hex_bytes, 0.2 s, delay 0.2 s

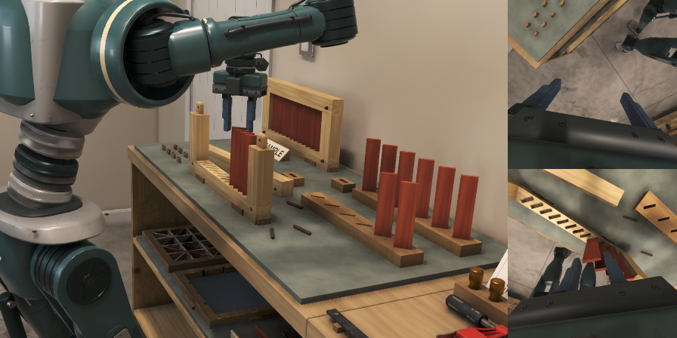R -22 295 1371, 0 100 -1, 94 0 -34, 42. L -408 212 1636, 0 100 0, -44 0 -90, 110. Base. Camera 484, 1 27 96, 100 -4 0

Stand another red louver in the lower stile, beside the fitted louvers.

7589DC7538008008009EC800800800800800800000800800800
